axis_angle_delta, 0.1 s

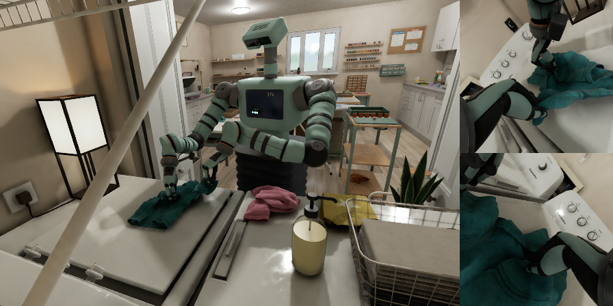R 564 -124 42, 1 0 -100, 83 55 1, 0, tips 12 29 106, 18 40 105, 6 42 106. L 463 -22 86, 5 -5 -100, -97 21 -6, 0, tips 13 -32 106, 19 -42 106, 5 -40 107. Base. Camera 1013 470 470, -76 -55 -35, -57 82 -6

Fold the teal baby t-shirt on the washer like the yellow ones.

right position: -0.1 -0.5 1.6; rotation: -0.10 -0.46 -0.88 2.0; thumb: 0.4 2.8 -1.2; index: -0.2 -1.6 -0.8; middle: -0.2 -0.8 -0.4
left position: -0.1 0.0 0.0; thumb: 0.3 -2.9 -1.3; index: -0.3 1.7 -0.8; middle: -0.1 1.0 -0.6
base: 0.0 0.0 0.0
